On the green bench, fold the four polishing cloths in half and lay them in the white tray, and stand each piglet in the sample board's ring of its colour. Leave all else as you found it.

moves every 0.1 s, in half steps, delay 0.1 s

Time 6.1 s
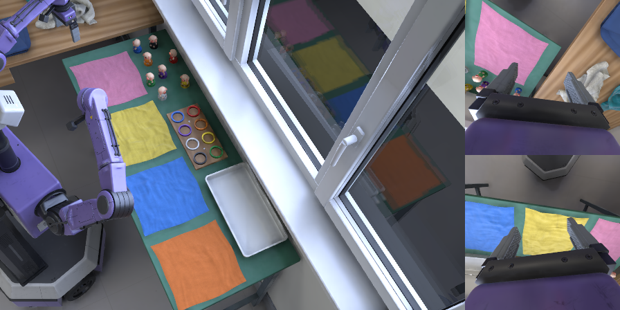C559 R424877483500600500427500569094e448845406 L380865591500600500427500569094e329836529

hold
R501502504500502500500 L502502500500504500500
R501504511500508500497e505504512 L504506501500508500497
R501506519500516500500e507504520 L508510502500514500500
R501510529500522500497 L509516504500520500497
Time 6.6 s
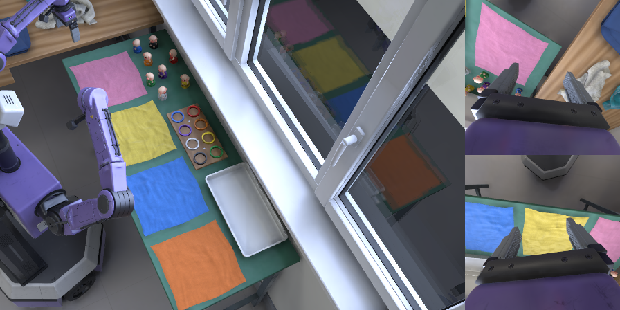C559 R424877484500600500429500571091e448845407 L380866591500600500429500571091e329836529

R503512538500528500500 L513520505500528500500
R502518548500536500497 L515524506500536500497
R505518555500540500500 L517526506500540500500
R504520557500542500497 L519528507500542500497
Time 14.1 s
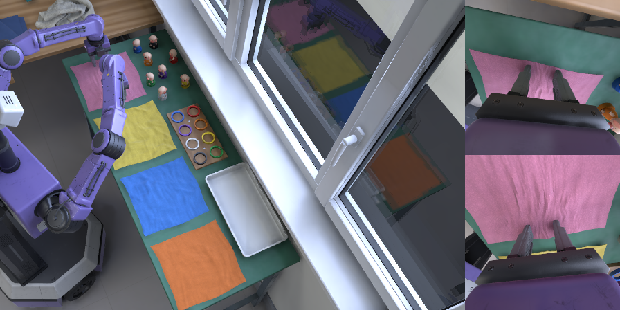C559 R426917553500600500589500545042e433865469 L403917600500600500589500545045e336854550

hold
hold
R501506502500500500494 L501508502498500500493
hold
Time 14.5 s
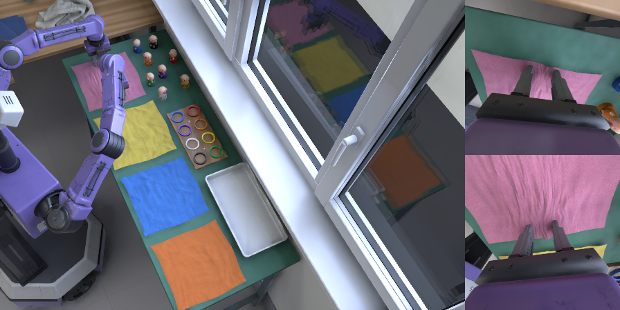C559 R426917553500600500589500545039e433865470 L403917600500600500589500545039e336854550

R501508502500500500497
L501508502500500500500
R504508501500500500495 L501508502500500500493
hold
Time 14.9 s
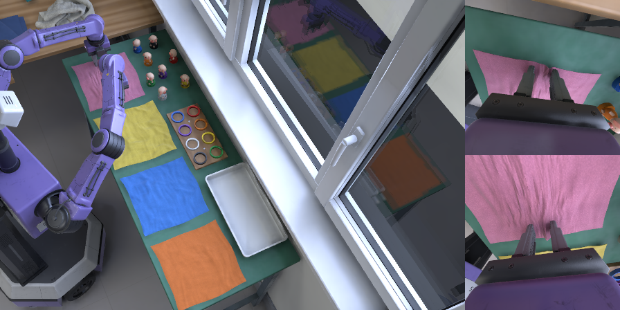C559 R426917553500600500589500545031e433865470 L403917600500600500589500545033e336854550

hold
hold
R501506502500500500493 L501510502500500500494
hold
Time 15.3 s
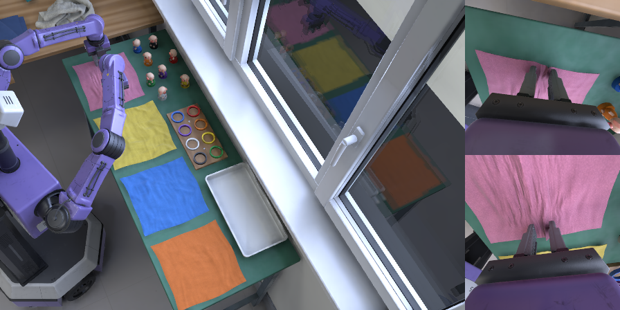C559 R426917553500600500589500545021e433865469 L403917600500600500589500545022e336854550

R501508502 L500508502500500502497
hold
R501508502500500500493 L501508502500500500494
hold
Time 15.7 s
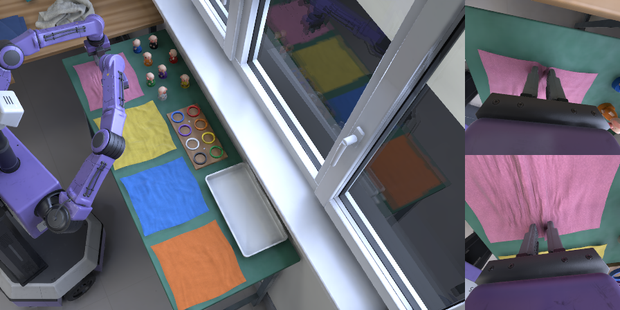C559 R426917553500600500589500545015e433865469 L403916600500600500589500545015e336854550

L501510502
hold
R502506500500498500494 L501508502500500502494
hold
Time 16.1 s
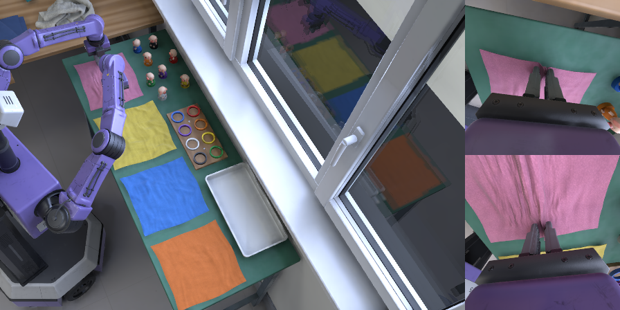C559 R426917553500600501590499545009e433865469 L403916600500600501589499545009e336854550

R502508500498500500497 L500510502
hold
L500508502
R500508500500500502500
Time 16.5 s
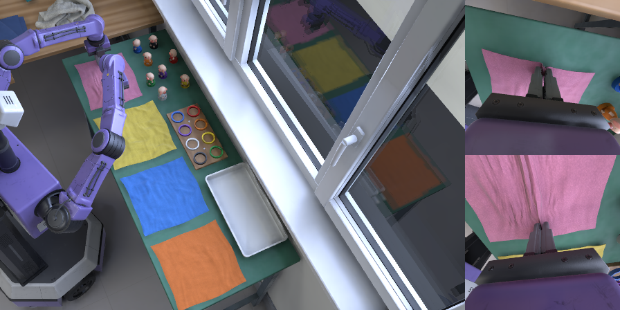C559 R426917553501600500589499545004e433865469 L403916600500600500589500545008e336854550

hold
hold
hold
hold
hold
L500510502
hold
L500508502
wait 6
L500510502
hold
L500508502
hold
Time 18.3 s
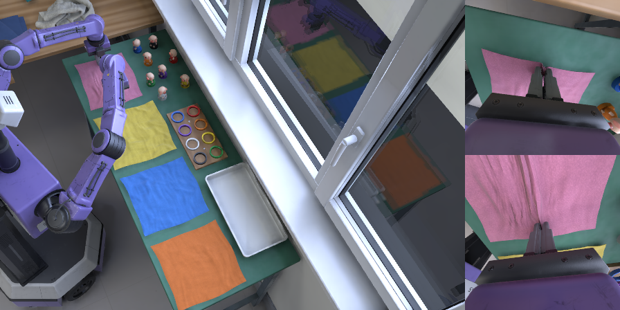C559 R426917553500600501589500545004e434865469 L403916600500600500589500545008e336854550

hold
hold
hold
L500510502
hold
L500508502
hold
hold
hold
hold
L500510502
hold
L500508502
hold
hold
hold
hold
L500510502
hold
L500508502
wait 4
L500510502
hold
L500508502
hold
hold
hold
L500510502
hold
hold
hold
R500506500 L500506502
R500496500e500490502 L500498502e500490502
R500482500e500476502 L501482502e500476502
R500464500500500500495e500460502 L500464500500500500495e500460502
R498446500e498452501 L500446498e500450500
R500436500e496446501 L500436498e500446498
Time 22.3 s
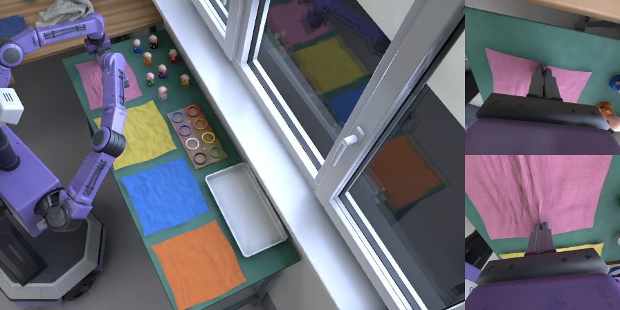C559 R427914553500600500589500545002e433862469 L403914600500600500589500545003e336851550

R500440500e498446501 L500440500e500446498
R500446500e498448501 L500446500e500448500
R500450500e500450502 L500450500e500450500
R500452500e500452500 L500452500e500450500
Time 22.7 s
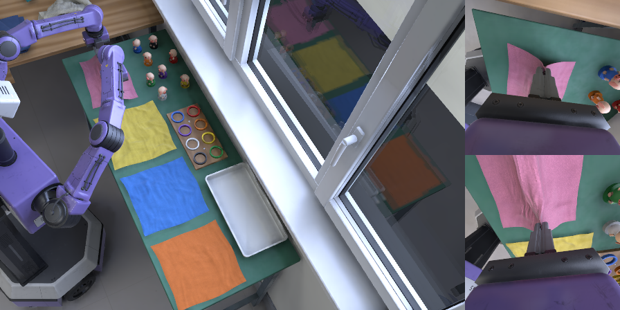C559 R426903553500600500589500545002e433852469 L403903600500600500589500545003e336841550

R500452500e500452500 L500452500e500450500
R500452500e500452500 L500452500e500452500
R500452500e500452500 L500452500e500452502
R500452500e500452500 L500452500e500452502
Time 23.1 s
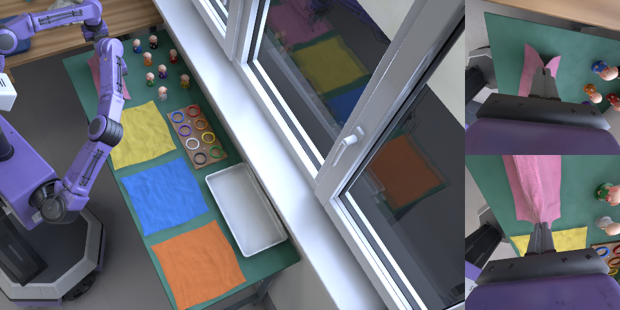C559 R426895553500600500589500545002e433844469 L403895600500600500589500545003e336833550

R500452500e500452502 L500452500e500450500
R500452500e500452500 L500452500e500450500
R500452498e500452500 L500450500e500450500
R500452498e500452500 L500452500e500452500
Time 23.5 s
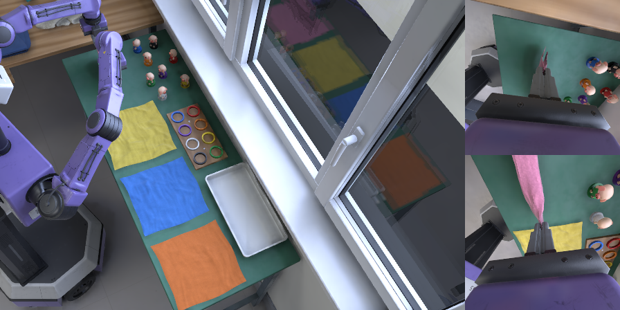C559 R426886553500600500589500545002e433835469 L403886600500600500589500545003e336824550

R500456500e502454500 L500456500e500454502
R500466500e504458501 L500468500e500456502
Re504474501 L500482500e500470502
hold
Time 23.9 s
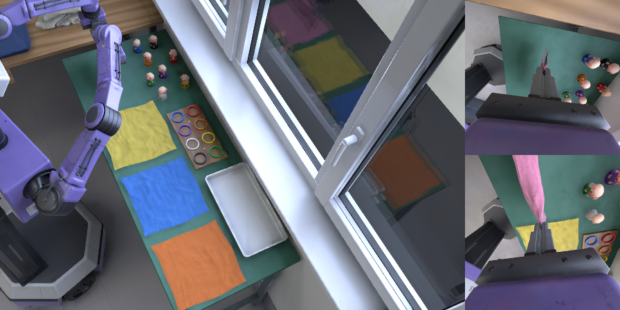C559 R426878553500600500589500545002e433827469 L403878600500600500589500545003e336816550

hold
R500498500
hold
hold
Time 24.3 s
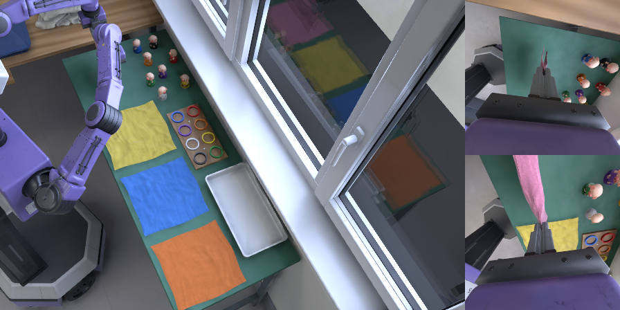C559 R427878553500600500589500545002e434825469 L403878600500600500589500545003e336814550

hold
hold
hold
hold
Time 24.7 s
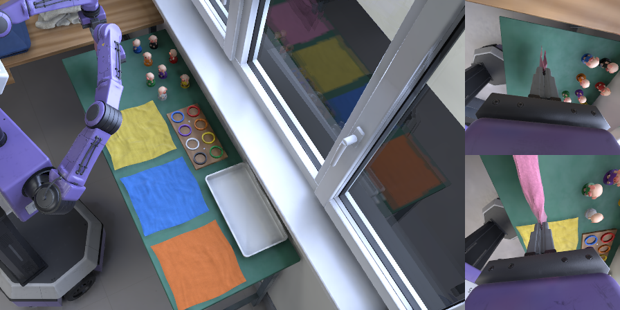C559 R426878553500600500589500545002e434825469 L403878600500600500589500545003e336814550

hold
hold
hold
hold
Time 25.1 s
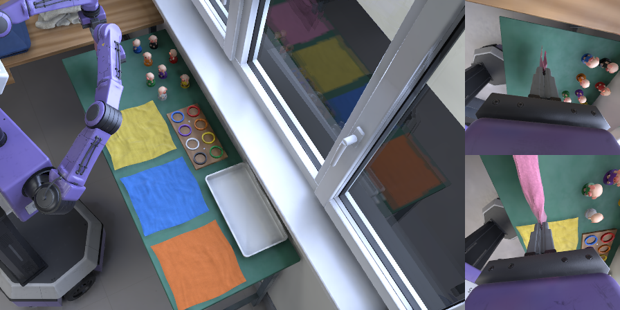C559 R426878553500600500589500545002e434825469 L403878600500600500589500545003e336814550

hold
hold
hold
hold
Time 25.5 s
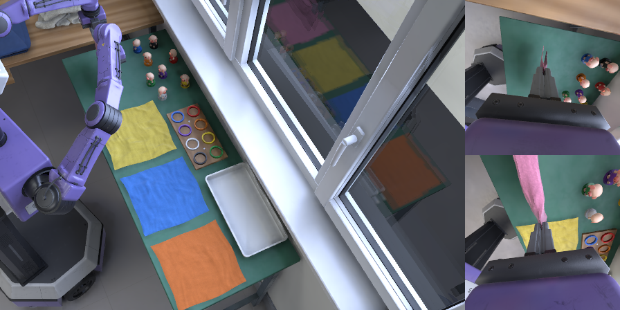C559 R426878553500600500589500545002e434825469 L403878600500600500589500545003e336814550

hold
R502500492500498500500 L499498489
R502498484 L497498481500498500500
R505498470500496500500 L496498466500496500500
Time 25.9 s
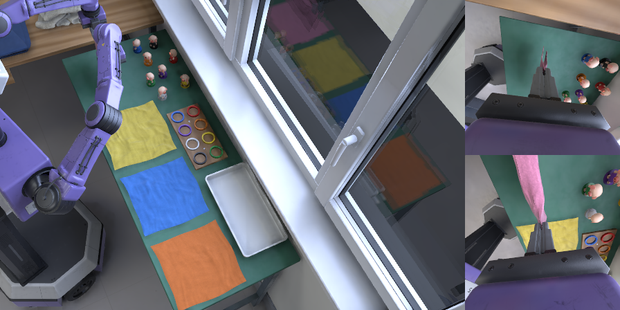C559 R426878553500600500589500545002e434825469 L403878600500600500589500545003e336814550

R508498461500494500500 L495498455500494500500
R508498451498490500500 L496498441498492500500
R510496443498488500500 L495498431498490500500
R512496437498488500500 L494496424498488500500
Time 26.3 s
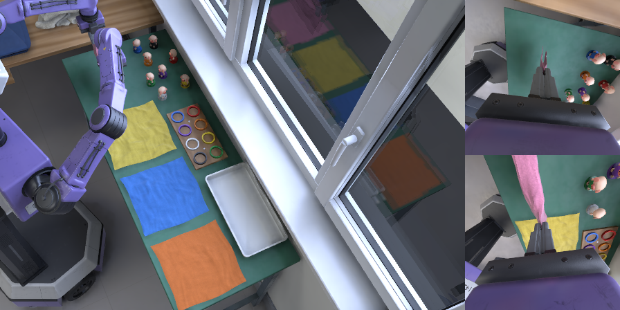C559 R428878547500600500588500548002e439822463 L403878593500600500588500548003e333809547

R512496435500488500500 L492496424500488500500
R510498435500488500500 L493496422500488500500
R510498435500488502500 L493498422500488500500
R512498435498488501500 L492498424498488500500
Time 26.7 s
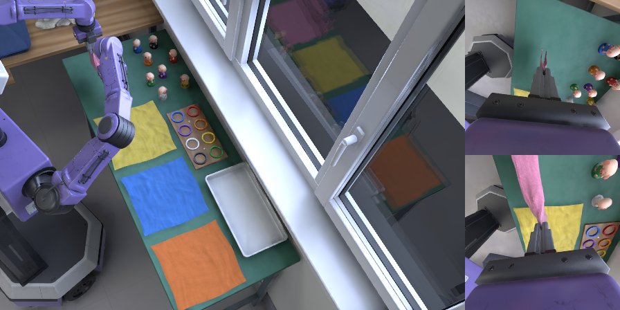C559 R430877536500600500584499555002e446819453 L402877579500600500584500554003e329803541

R512498435498488500500 L492498424498488501500
R511498441498490500500 L493498430498490501500
R509498447500490500500 L493498436500490502500
R509498457500492500500 L495498447500492500500
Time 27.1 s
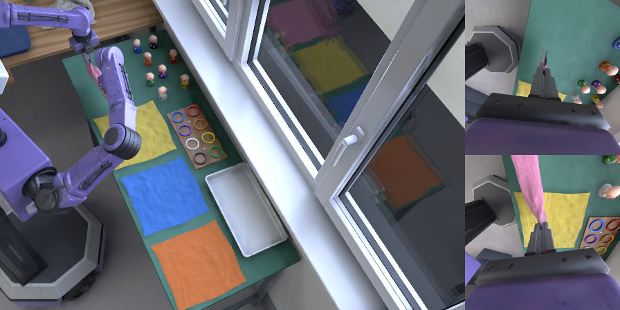C559 R432877525500600500580500561002e452817443 L400877566500600500580500560003e326798535

R507498465500494500500 L496498458500492500500
R505500472498496500500 L496498468
R503500478498496500500 L498500477
L500500485500498500500
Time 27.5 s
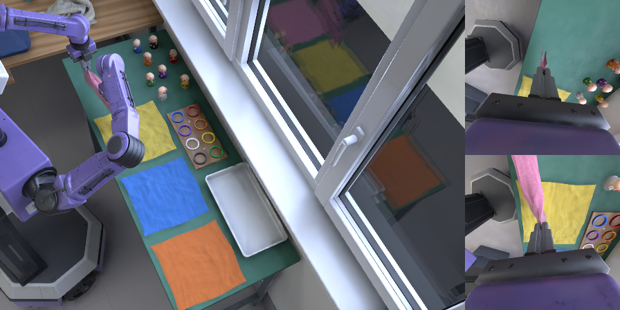C559 R433877518500600500577500564002e455817437 L400877558500600500577500564003e325795530

hold
hold
hold
hold
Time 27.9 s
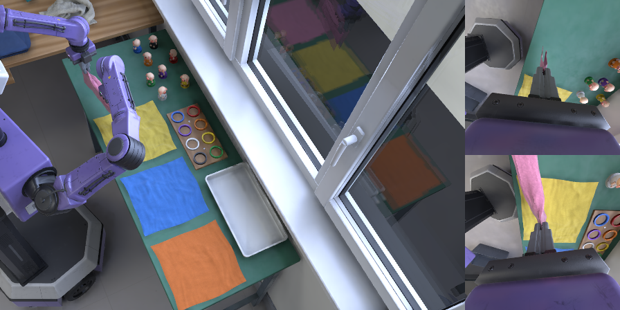C559 R434877516500600499576500565002e455817436 L400877556500600500577500564003e325794529

hold
B500500498
B500500493
B500500485
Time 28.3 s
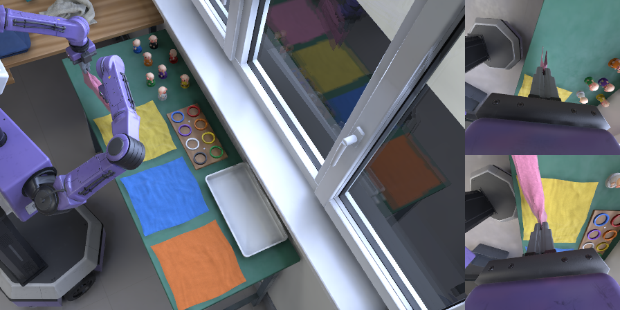C559 R434877516500600499576500564002e455817435 L400877556500600500577500564003e325795529

B500500477
B500500470
R500500498 B500500464
R500500498 L500500498 B500500457
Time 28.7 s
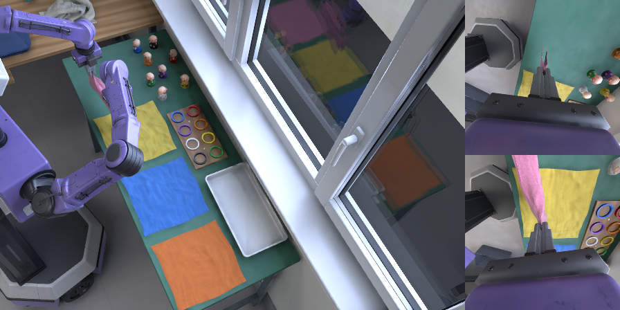C559 R438877511500600499580500560002e454817429 L407877552500600500580500559003e330795530

B500500451
B500500445
B500500439
R500498498 B500500434
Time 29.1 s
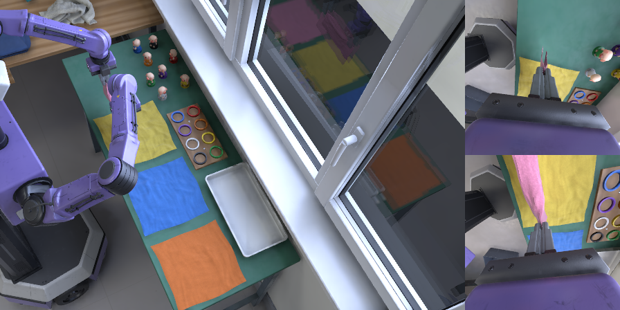C559 R446877496500600499588500548002e451817413 L421877542500600500588500547003e343794531

B500500430
L500498498 B500500426
R500500498 B500500423
L500500498500502500500 B500500420
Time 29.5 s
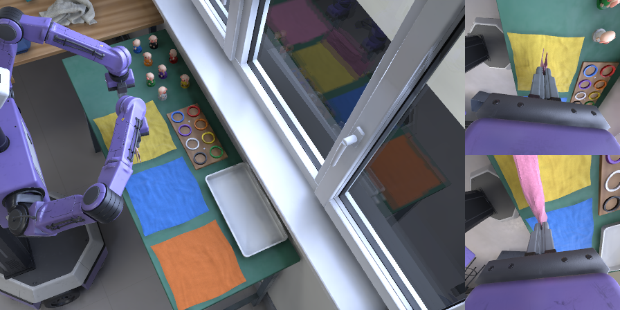C559 R455876473500600499596500528002e442817391 L440877524500600500596500528003e361794529

B500500418
L500500500 B500500416
B500500415
B500500415
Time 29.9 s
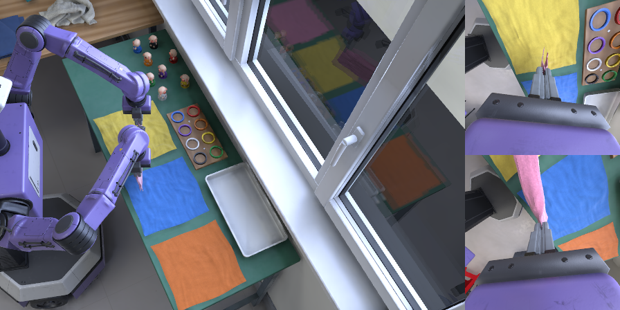C559 R459877445500600499600500504002e426817368 L457877498500600500600500503003e381795522

B500500415
B500500416
B500500418
B500500420
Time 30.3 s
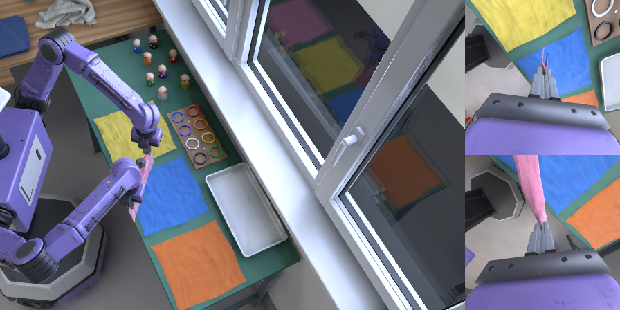C559 R456877416500600499598500479002e405817350 L467877467500600500598500478003e399795510

B500500423
B500500427
B500500432
B500500436
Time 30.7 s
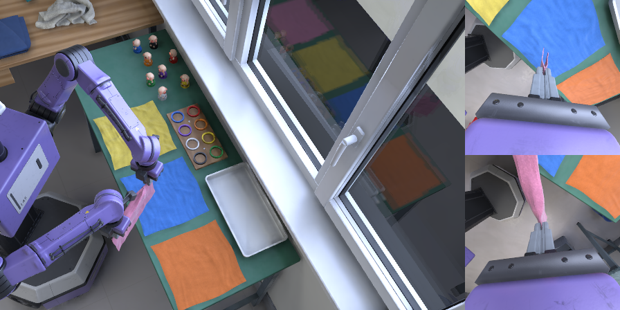C559 R446877391500600500590500457002e381817338 L468877438500600500590500456003e413795496

B500500441
B500500446
R500500502 B500500453
B500500459
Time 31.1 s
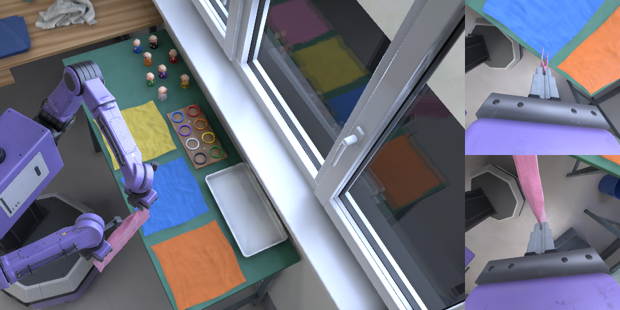C559 R435877373500600500581500442002e362817333 L465877416500600500581500441003e421795482

L501500502 B500500466
B500500473
B500500480
R502500500 L500500502 B500500487
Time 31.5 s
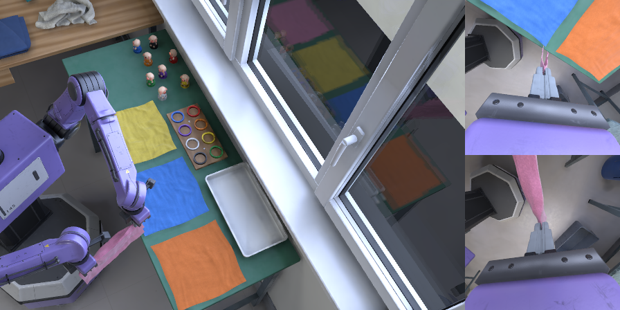C559 R427877364500600500575500433002e350817332 L462877403500600500574500433003e425795474

R501500502 L501500504
B506500499
R501498502 B518500501
B531500501
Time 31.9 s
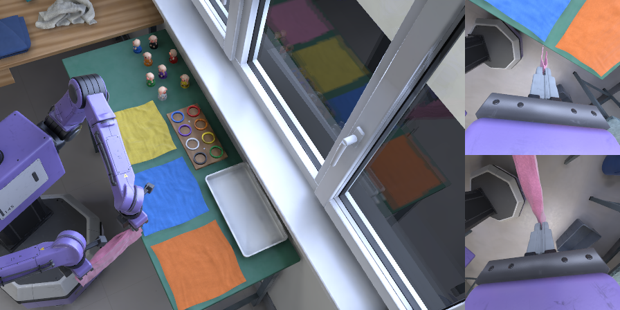C559 R425876362500600500573500432002e348817331 L461876400500600500572500431003e426795472

L506504493 B543500501
B553500500
B560500500
B563500500
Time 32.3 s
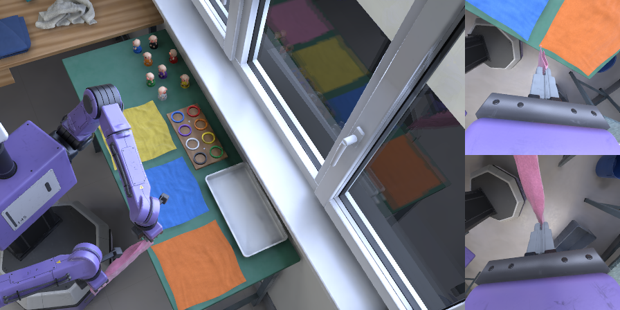C559 R439876352500600500573500432002e362817321 L475876390500600500572500431003e440795461

B562500501
B559500501
B553500500
B545500500
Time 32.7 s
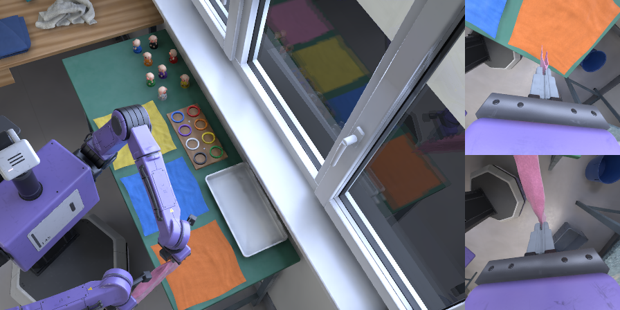C559 R461877336499600500573500432002e383817305 L497877374500600500572500431003e461795446

B533500500
B520500500
B507500501
B500500506
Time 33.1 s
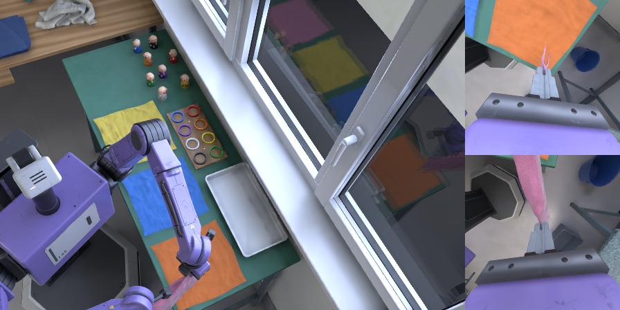C559 R474877326499600500573501432002e395817296 L509877365500600500572501431003e473795436

B499500515
B500500526
L504502501500498502500 B500500535
R504502501 L503502503 B500500544
